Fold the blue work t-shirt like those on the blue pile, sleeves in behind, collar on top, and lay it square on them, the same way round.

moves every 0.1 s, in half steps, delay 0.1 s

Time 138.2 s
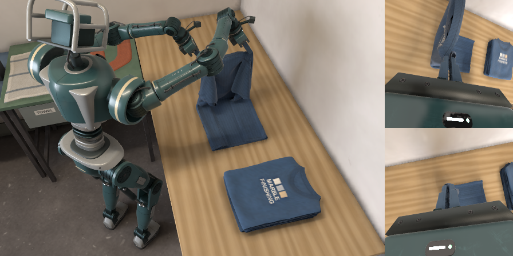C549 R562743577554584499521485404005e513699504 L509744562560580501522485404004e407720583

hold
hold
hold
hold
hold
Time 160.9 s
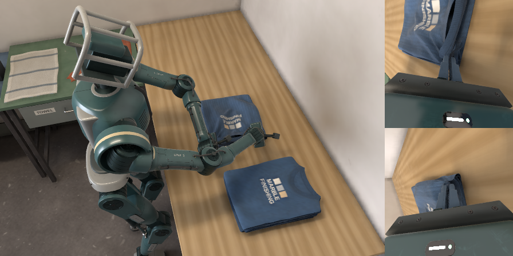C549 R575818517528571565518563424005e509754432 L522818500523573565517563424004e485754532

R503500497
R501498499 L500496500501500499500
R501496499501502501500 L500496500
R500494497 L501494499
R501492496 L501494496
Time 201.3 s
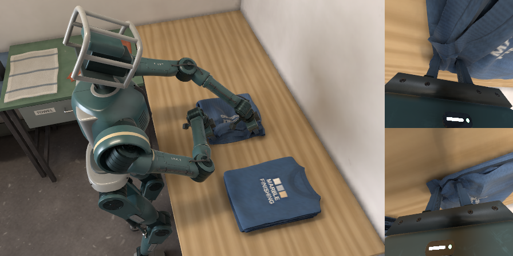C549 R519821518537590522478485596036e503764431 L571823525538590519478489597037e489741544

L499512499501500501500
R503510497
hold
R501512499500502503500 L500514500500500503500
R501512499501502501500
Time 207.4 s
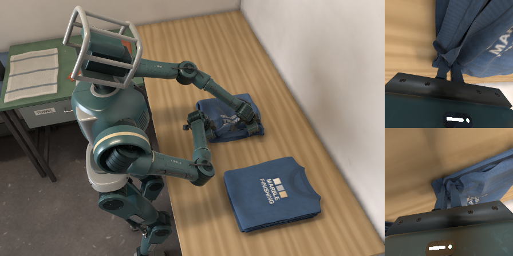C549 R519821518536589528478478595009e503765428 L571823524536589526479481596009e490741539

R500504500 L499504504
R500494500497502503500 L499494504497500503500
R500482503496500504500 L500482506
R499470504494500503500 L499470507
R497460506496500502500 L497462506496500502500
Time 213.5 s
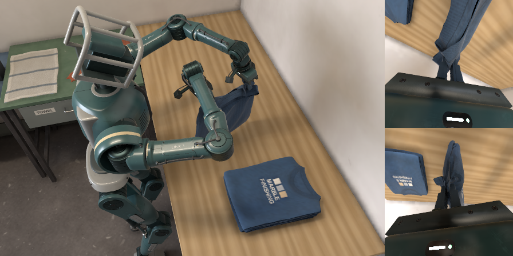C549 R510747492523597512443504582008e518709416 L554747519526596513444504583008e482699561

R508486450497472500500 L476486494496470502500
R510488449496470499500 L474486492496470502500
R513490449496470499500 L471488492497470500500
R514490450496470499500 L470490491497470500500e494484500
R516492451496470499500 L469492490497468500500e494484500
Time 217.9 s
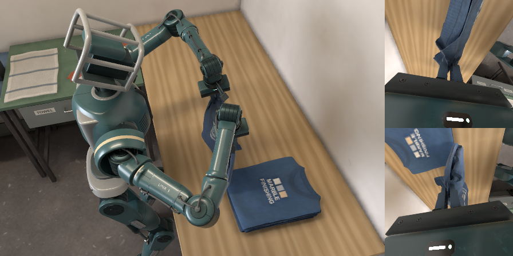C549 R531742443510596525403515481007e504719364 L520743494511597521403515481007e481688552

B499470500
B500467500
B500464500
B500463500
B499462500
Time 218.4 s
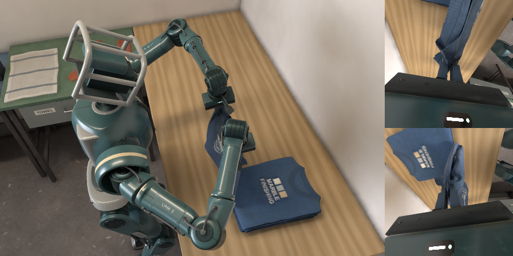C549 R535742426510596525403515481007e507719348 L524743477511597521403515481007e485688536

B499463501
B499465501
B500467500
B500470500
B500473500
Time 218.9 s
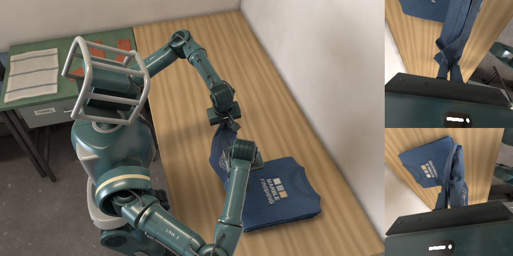C549 R539742408510596525403515481007e511719330 L527743458511597521403515481007e489688517

B500477500
B500482500
B500488500
B500494500
hold
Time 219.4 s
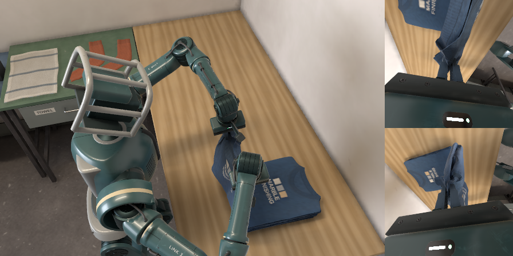C549 R541742398510596525403515481007e514719319 L529743449511597521403515481007e491688506

hold
R500500500
hold
hold
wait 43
R500510500 L500510500
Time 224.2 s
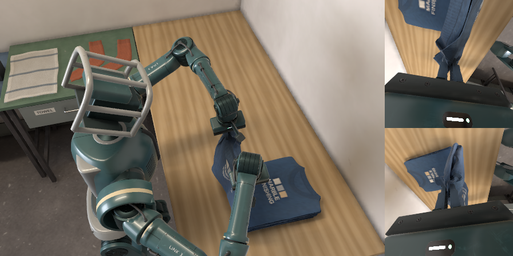C549 R541742398510596525403515481007e514719319 L529743449511597521403515481007e491688506

R499520501 L501520499
R500528500497502500500 L503528500
R503532500 L504530501
R506534503501500499500 L507534501
R511536502501500499500 L511536502500500497500
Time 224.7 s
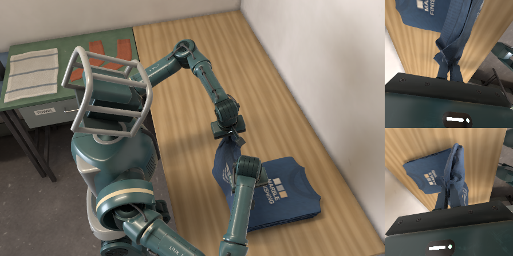C549 R541748399510597524403515482007e514721318 L530749449511597521403515481007e492691506

R520538502500500497500 L519538504
R526538505500500494500 L527538506498500496500
R531536508501500493500 L533536506498502493500
R537534507500502494500 L537534507500502492500
R543532507500502492500 L541532509500500492500e506512497
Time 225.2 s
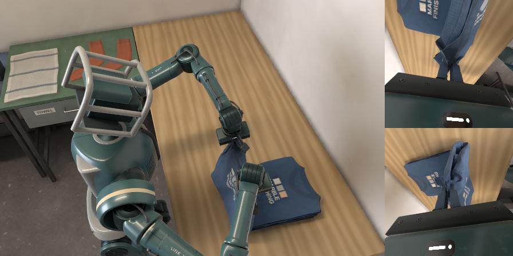C549 R548758400514596525403519483007e513725318 L537759450515597520403519482007e495696506

R546532510500502492500 L546532510500500492500
R547532509500502492500 L547530511500502492500
R547532509500502492500 L546532510500502492500
R547534509501502490500 L547534509500500492500
R544534509501500490500 L547534509500500492500
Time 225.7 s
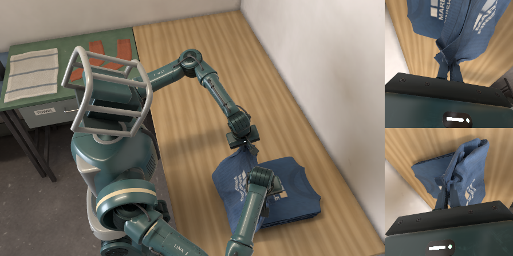C549 R560767403521595525405525485007e516729322 L548767453523595520405526483007e497701505

R544536509500500492500 L547534511500500492500
R545536507500502492500 L544534511498502490500
R544534509501502493500 L543534510498502490500
R543534507501502493500 L543536510500500492500e505520491
R543534507500502492500 L541534509500500492500e508518486
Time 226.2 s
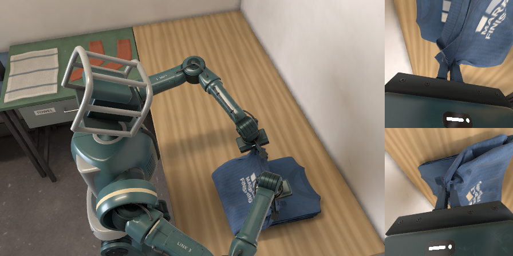C549 R571776406528593525406532486007e518733326 L560777455530594519407533484007e499708504

R540534507500502492500 L540532507500500492500
R537532507500500492500 L537532507498500493500
R534532505501500493500 L536532509500502494500
R531530505501502493500 L531530508500502494500
R528528505500502494500 L529528508500500494500
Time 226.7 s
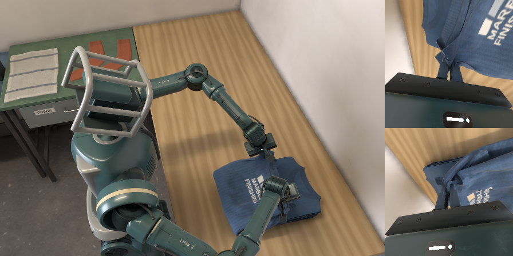C549 R582786408535590526409539487007e520738332 L571786458536592518409539485007e501715500

R526526505500502494500 L527526506500500494500
R524524504500500494500 L523524505500500494500
R520520502 L520520505500500494500
R516516504500500497500 L517516505
R509510503 L509510503500500497500
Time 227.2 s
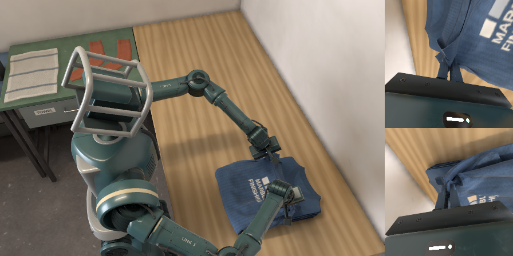C549 R588791409537589526410541488007e521740335 L577792459539590518411542485007e502719498

hold
hold
hold
hold
R501500499
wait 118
R504502501 L506502503
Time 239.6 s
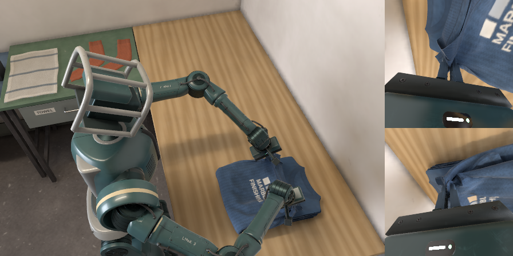C549 R588792409538589526410542488007e521741336 L577793459540590518411543485007e502720497

R510506501501502499500 L509506505
R514510502 L511510505499500499500
R516512504500500500500 L516512507
R519514507 L519516507499500499500
R521518506499500501500 L521518506497500500500
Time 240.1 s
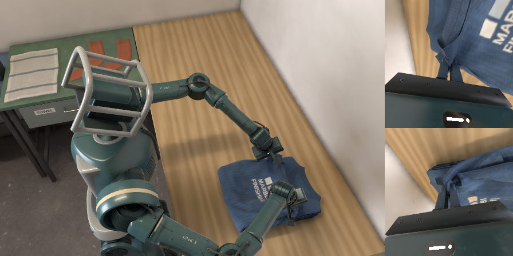C549 R591794410538589526410542489007e521742338 L580795460541590517411543484007e502722496

R521518506 L523518508
R521518506 L523518508497500497500
R521518506499500501500 L521518506
R520520505 L519518507
R517518505 L517518505499500499500
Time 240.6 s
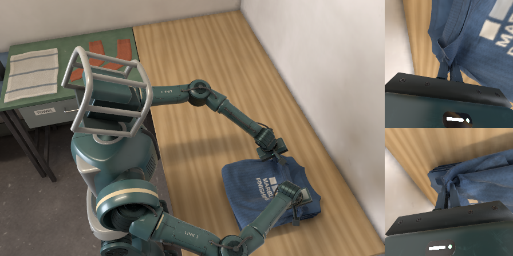C549 R597799412537590525409540488007e523743344 L586800462541590515412544483007e502727493

R516516504500500500500 L514516505
R513512504 L511514505499500499500
R509510503 L510510504
R504506501 L506506503499500499500
hold
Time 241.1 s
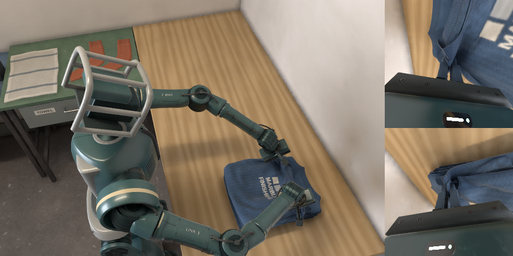C549 R600803413536590526409540488007e524744350 L589804463542590514412544483007e503731489

hold
hold
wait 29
R503504500 L503502500
R504506501 L504504501
R506506503 L506504503501500499500
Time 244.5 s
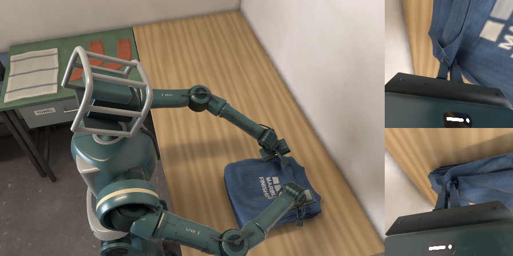C549 R600803413536590526409540488007e524744350 L589804463542590514412544483007e503731489

R507506504 L507504504
R507506504 L507506504
R506506503499500499500 L506506503
hold
hold
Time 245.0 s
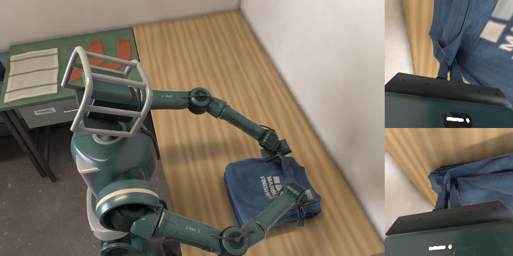C549 R602804414537589526409541488007e524745352 L591805464543589514412545483007e503733487

hold
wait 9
R504504501501500499539 L506500503500500497539
R507502501 L509498505500500494500
R510498504501500499500 L511496505
R511494505500500497500 L511492502
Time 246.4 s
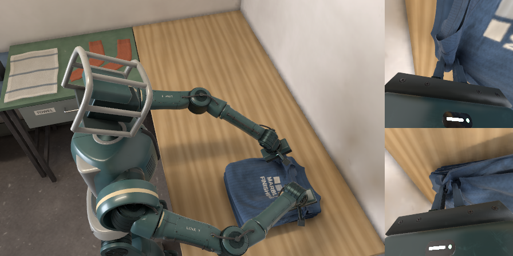C549 R603804414537589526410541488023e524745352 L592805464545588514413547483023e502733488

R513490504500500497500 L513488501501500499500
R513486504500500497500 L513484501500500497500
R511478502 L511478500
R507472501501500499500 L509472503
R503464497501500501500 L501464501500500503500e503474503
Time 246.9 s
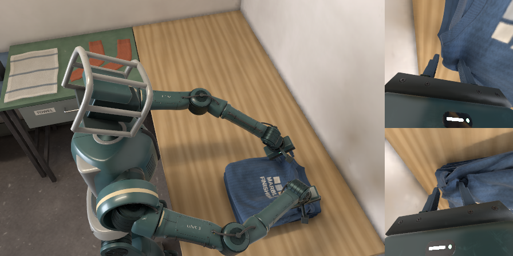C549 R606800415539588526411543488046e525743354 L595800465546588514414548483046e503732486

R500458492500500506500 L497456500500500506500e502466504
R497448492499498507500 L493450502499500507500
R493446490500498508500 L489448500497500509500
R486444489500498508500 L482446499498500511500
R480442486500498508500 L476442496498500511500
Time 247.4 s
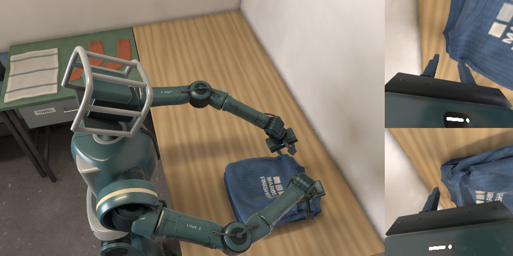C549 R605788413534590527409538487046e527738352 L593788465541590513411543482046e503724488

R473442485500498508500 L469442495498500511500
R467442485500498511500 L465440497498500511500
R463442484500498511500 L460442496498500511500
R460444481500498508500 L456444494499498510500e490458529
R457446481500498508500 L452446493497498509500e488454530
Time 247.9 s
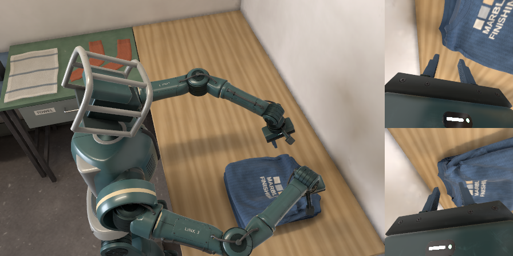C549 R597772409526593527406531485046e526731345 L584773464532594512408534482046e502715495

R454448482500498508500 L450450492497500509500
R453452483500500508500 L447454492499500510500
R450458483499500507500 L447458492499500510500
R447462483499498507500 L447462492499500507500
R449464485500498506500 L446468490499500507500
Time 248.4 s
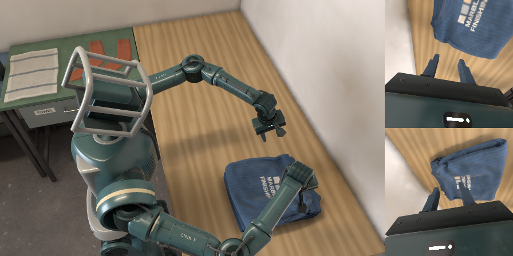C549 R584760404520594527404525485046e524727336 L571760462525596510405526481046e499705502

R450470486500498506500 L449470490499500507500
R453474486500498506500 L452472490497500506500
R456476486500500506500 L453476491499500504500
R463478490 L462480494499500504500
R476488494500500503500 L476488496
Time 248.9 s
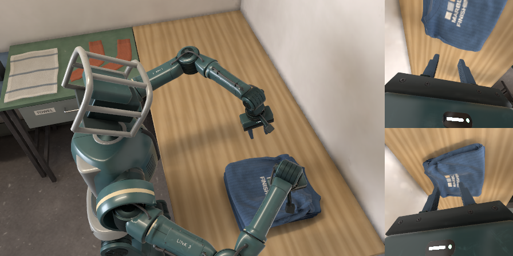C549 R572752400516595527403520484046e520724328 L558753459521597509404522480046e495700509

R491496497
L500502500
hold
hold
hold
L499506507499498501540e496498507
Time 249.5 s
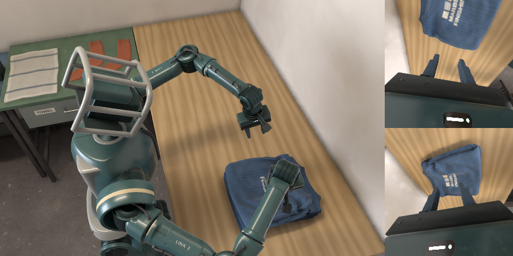C549 R570751399515595527403520483046e519724327 L556752459519598509404521480046e494699510

L499510516496498502540e493502516
L501516525490500499540e487508532
L501522531487500496540e481518543
L497528538484500496534
L498530542483500495500
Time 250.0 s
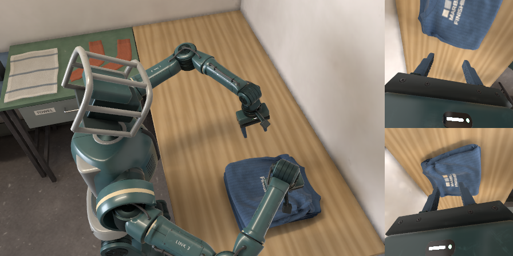C549 R570751399515595527403520483046e519724327 L556755464520598503405520478074e491701516

L500536547480500495500
L500540550479500494500
L499544548476500494500
L500548547476500494500
L503554544476500494500
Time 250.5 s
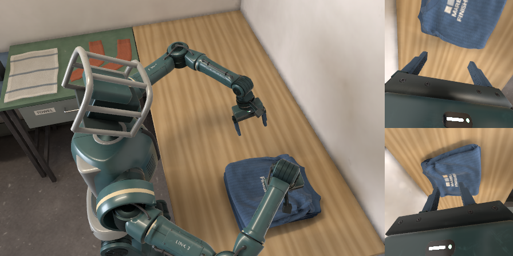C549 R570751399515595527403520483046e519724327 L556765476525596485406521474099e482711531

L505558541476498494500e463542536
L505558535474498492500
L507560531474498492500
L506562528477500492500
L508560524479500494500
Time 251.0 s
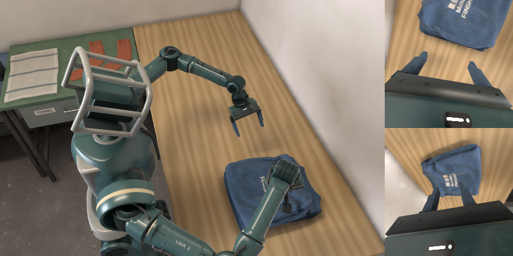C549 R570751399515595527403520483046e519724327 L556780486531588464407520469099e472723540

L508556521479500494500
L508554518480498495500
L506548514484498496500
L506540511487500496500
L505530510490500496500
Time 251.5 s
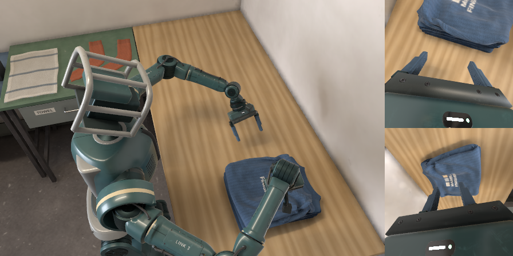C549 R570751399515595527403520483046e519724327 L558794491536578450408519464099e468735541

L504522507491500497500
L502512504e499504499
hold
hold
hold
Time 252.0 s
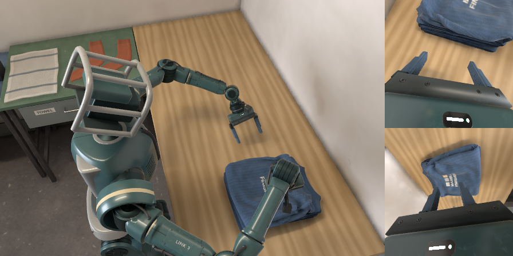C549 R570751399515595527403520483046e519724327 L559799493537575445409519464099e467739541

R504504501503506500480 L503496497506506497460
R507506504506512500500 L504492493513512493460
R510508504507516498500 L505486489517516491460
R511508505508518497500 L508484488521518489460
R514512505508520497500 L510480487524520489460
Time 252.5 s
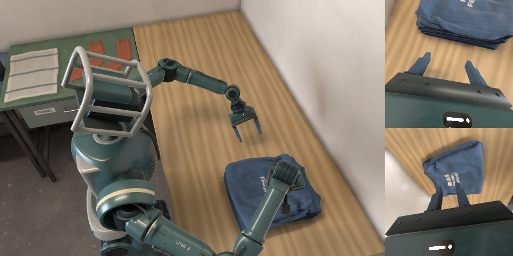C549 R571752400517594529402520491027e519724326 L559798492537577448407525472079e469737540

R516514507508520497500 L511480486524520489460
R514512505507518498500 L510482487520518491465
R511508505506514500500 L507486490517514491500
R510508504506514500500 L505488491514512491500
R509508505507514498500 L507488490513512493500
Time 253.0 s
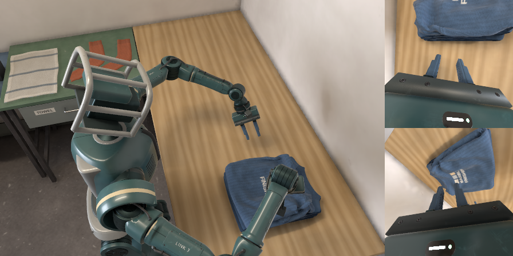C549 R574755401523592532403522509026e518727326 L562793488536583457407537493034e473733538

R510508504506514497500 L507488490514514494500
R511508505504512498500e500500500 L507486490515514492500
R510510507506512500500e500500500 L507486490515514492500
R510510507507514498500 L508488488515514492500
R510510504507514498500 L508488488515514492500
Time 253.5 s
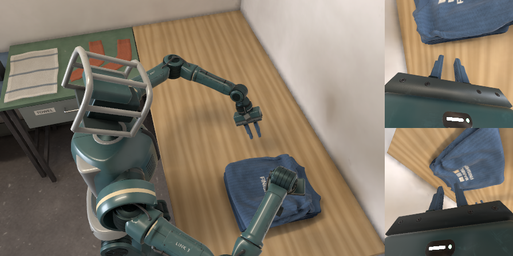C549 R577758403529590534405522523026e518728326 L564789486537586465411543512026e476729536

R511510502506514497500 L508488488515514492500e515480490
R511510505506514497500 L508488488515514492500
R510510507506516500500 L510486487515514492500
R510510507506516500500 L510488487517514491500
R511512505507514498500 L510490487517514491500
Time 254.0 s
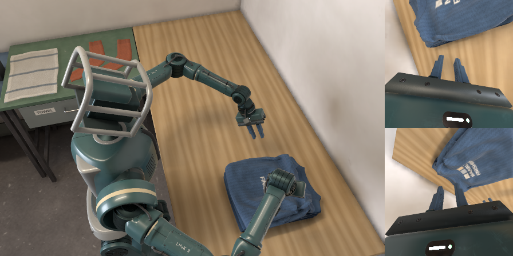C549 R580760405534587535409521537026e518730326 L566786482539588472416546529026e480725533

R510512507507514498500 L510490487517514491500
R511512505507516498500 L510488487517516491500
R512510508506516497500 L511490486517516494500
R512510508506514497500 L511492486517514494500
R510512507507514498500 L511490486517514491500
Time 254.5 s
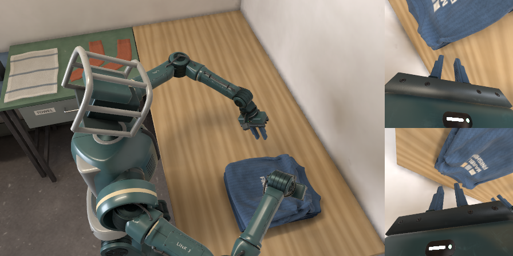C549 R583763406540585535415520549026e518732327 L569784479542588479424546546026e483723531

R510514504506516500500 L511492486517516491500
R510512507506516500500 L511494486517516491500
R510512507507514498500 L512494484517514491500
R510512507507514498500 L512492484517514491500
R509512508507516498500 L512494484515516492500
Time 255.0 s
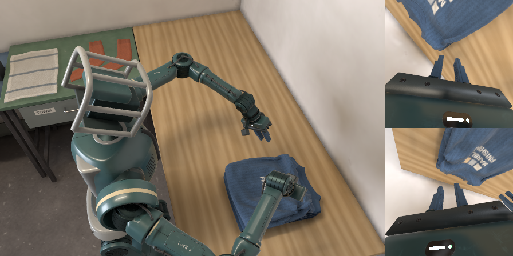C549 R586766408545583534423517561026e519734328 L572782475547588487435544563026e486721527

R509512508506516497500 L511496486515516492500
R507512507506514497500 L511496486517514491500
R509510505507514498500 L512494484517514491500
R509510505506514500500 L512496484515514492500
R510512507506514500500 L511496486515514492500
